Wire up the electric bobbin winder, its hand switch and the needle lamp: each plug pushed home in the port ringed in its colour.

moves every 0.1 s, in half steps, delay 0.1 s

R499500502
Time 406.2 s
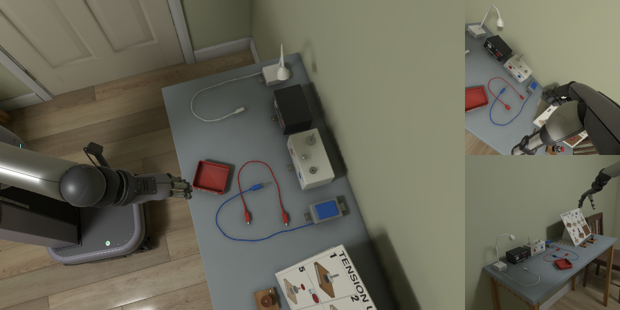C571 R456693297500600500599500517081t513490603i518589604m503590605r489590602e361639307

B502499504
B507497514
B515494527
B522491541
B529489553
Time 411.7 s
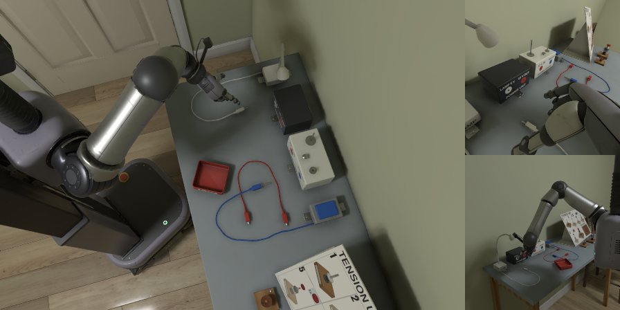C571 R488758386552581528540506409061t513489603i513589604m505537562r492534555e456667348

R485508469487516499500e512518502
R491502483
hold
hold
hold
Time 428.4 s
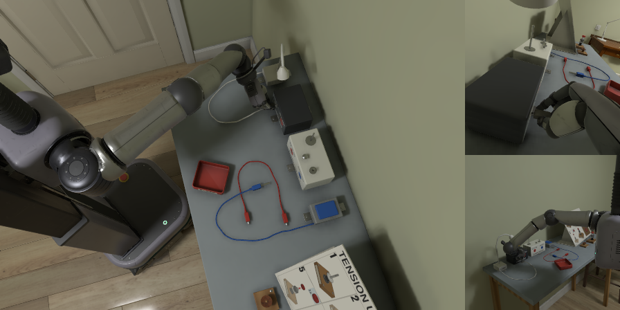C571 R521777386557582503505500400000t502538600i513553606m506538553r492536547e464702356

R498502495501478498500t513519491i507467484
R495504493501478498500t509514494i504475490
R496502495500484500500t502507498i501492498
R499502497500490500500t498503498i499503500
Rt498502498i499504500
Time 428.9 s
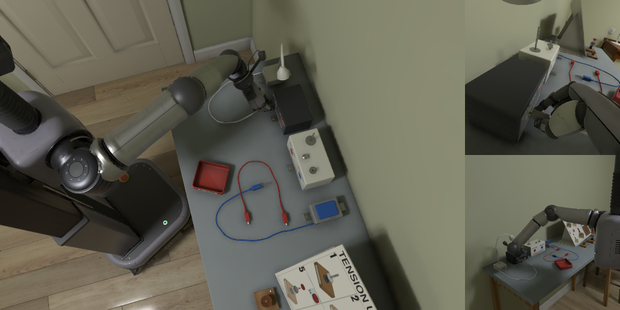C571 R520777385557582510517500401000t504534602i513553606m506538553r492536547e465696353

Rt499500499i500504500
Rt500499499i500504500
Rt505492502m500499504r500499504
Rt509490503i500499500m500498506
R496498500t510490503m500499506r500499504
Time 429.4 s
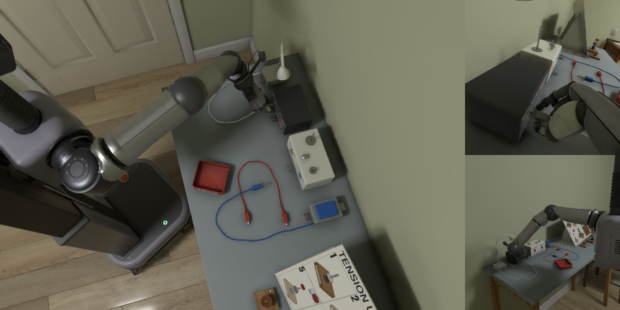C571 R521778385557582510518500402006t505529602i513558606m506537555r492535549e466696353

R486498497500508500500t506496502m499500505r500499504
R473498494500516500500t502499500m499500504r500499504
R464500491500524500500t500501500m500500502r500499503
R462500490500524500500m500500501
R472500493500518500500
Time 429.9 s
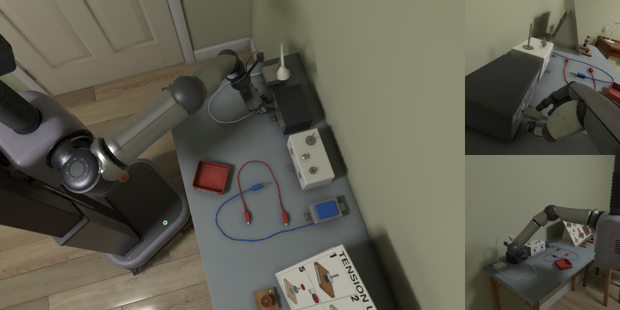C571 R517778384557582505509500400011t513523604i513556606m505536562r492534555e465696353

hold
hold
Rt500504500i500494499
Ri500493499
Rt500504500i500494500
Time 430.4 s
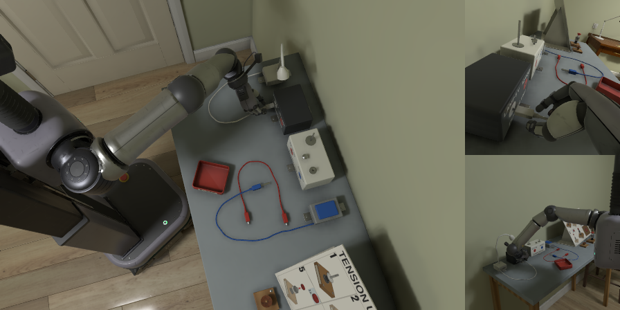C571 R514778383557582502503500400006t513526604i513551605m505536562r492534555e465696354

Rt500504500i500496500
Rt500504500i501495500
Rt500504500i501495500
Rt500502499i500497499
Rt501507498i501493497m500500499r500500499
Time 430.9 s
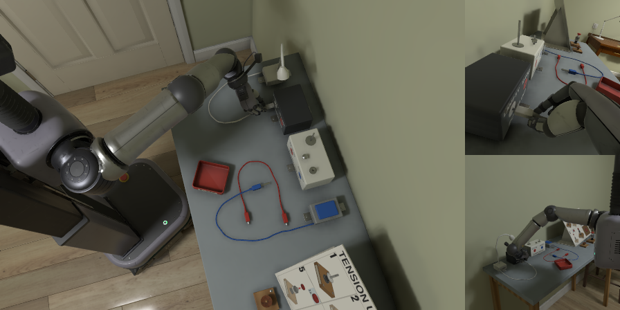C571 R514778383557582502503500400001t512529605i514548606m505536562r492534555e465696354

Rt502511496i502489495m500500497r500500497
Rt502511496
Rt503512496i502489496m500500497
R506496501t502512496i502488495m500500497r500500498
R510496503t502513496i502487495r500500498
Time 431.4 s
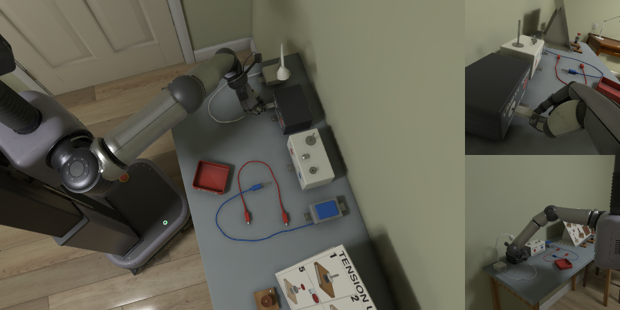C571 R514778383557582502503500400000t512531604i514545605m505537558r492534552e465696354

R515494506t503514494i503485493m500500497r500500498
R518494508t504516494i503483492r500500498
R520494509t505516493i504481491m500500498r500500498
R524496511m500500498r500501498
R527496513t505515494
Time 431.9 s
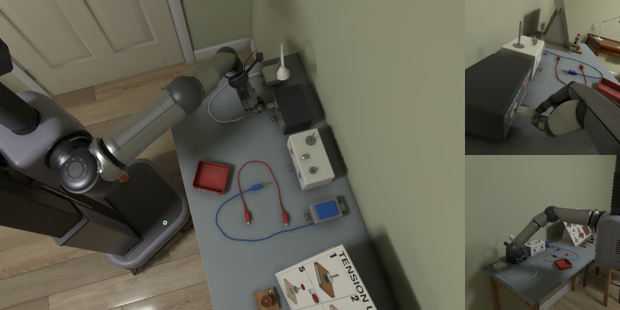C571 R515777383557582501503500400000t510534603i513547605m505537555r492534549e464697354

R532496513
R532496513m500501499r500501499
hold
hold
hold
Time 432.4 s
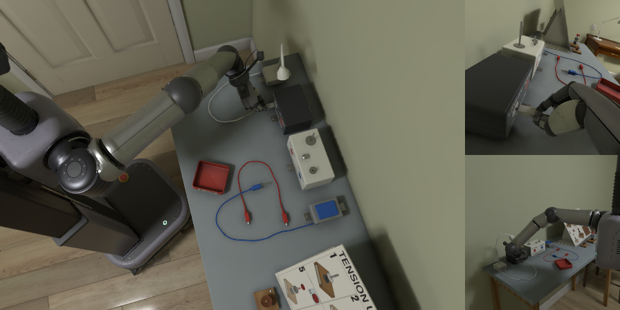C571 R515777384556583501502499400000t509537602i513549606m505538553r492535547e464699355

R527500508
R524504506
R521506507
R518504505
hold
hold
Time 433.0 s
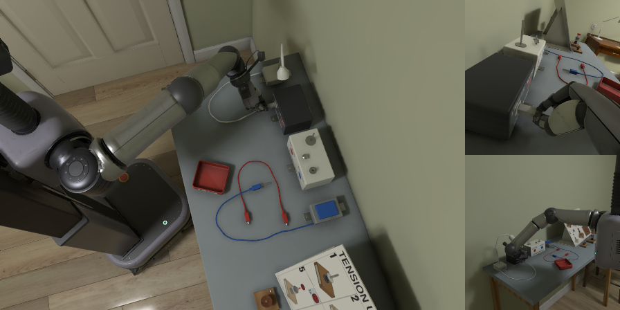C571 R516778385557582501502500400000t510537602i513549606m505538553r492536547e464699355

hold
hold
R507498499
R502498497
R498496495
R495496493
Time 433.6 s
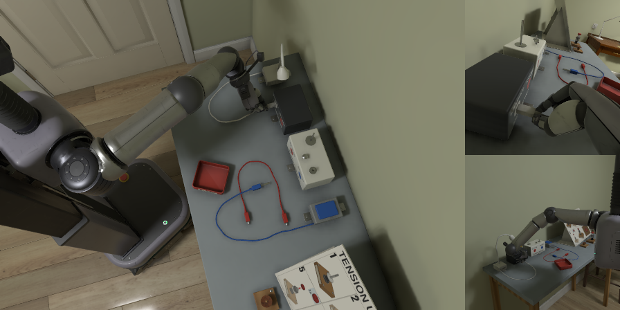C571 R516778384557582502503500400000t510535603i513547605m505538553r492536547e464698355

R494496494
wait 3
Ri503483492r500501500
Rt503509496i502490495m500500502r500500501
Rt503497500i500503499m500497504r500499504
Rt502490502i498511501m500499508r500498508
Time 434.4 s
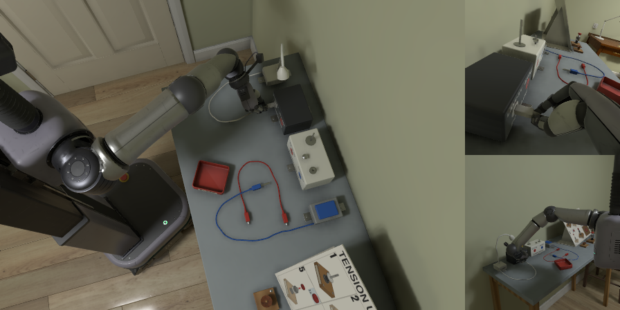C571 R515778383557582502503500400000t511534603i514544605m505538553r492536547e465697354

Rt502489501i498513501
Rt502489501
Rt501495500i500504500m500500502
Rt500499500
R496496500t500499500i500502500
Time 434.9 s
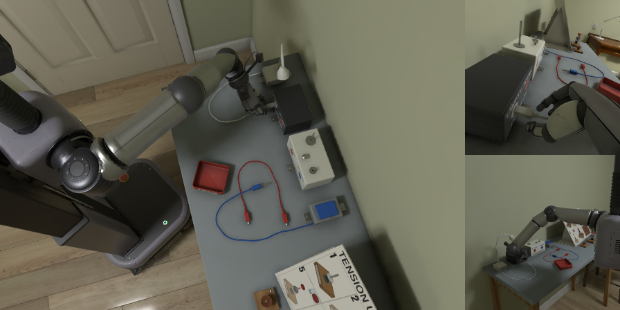C571 R515778383558582502503500400013t513521604i513557605m505536562r492534555e465697354

R488484498
R476468494
R457442490e495436488
R443428487e491420483
R452438487
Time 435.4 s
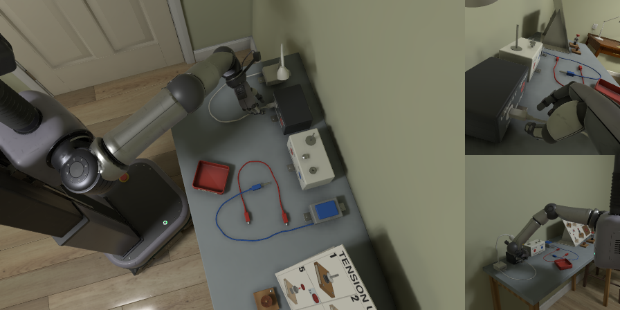C571 R512774383557582502503500400014t513521604i513558605m505536562r492534555e465692353

hold
hold
hold
hold
R497496501
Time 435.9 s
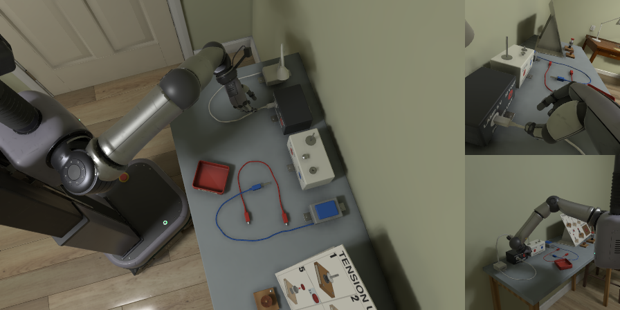C571 R507767381557582502503500400014t513521604i513558605m505536562r492534555e463684351

R502498480500510500500
R512500442500526500500
R522502407500540500500
R528502385500550500500
R527502378500554500500
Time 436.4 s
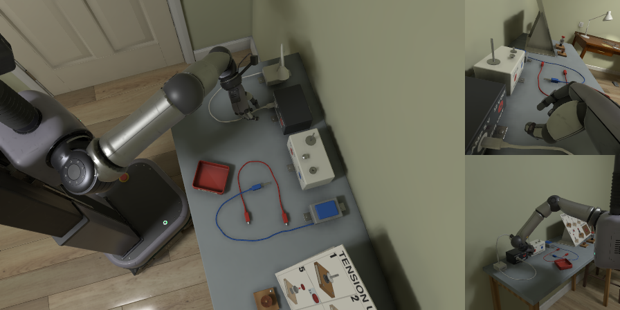C571 R509767372557582494489500401014t513520604i513558605m505536562r492534555e466684348

R528504376500554500500
R528504376500554500500
R530504377498554499500
R530502377498554499500
R530502377498554499500
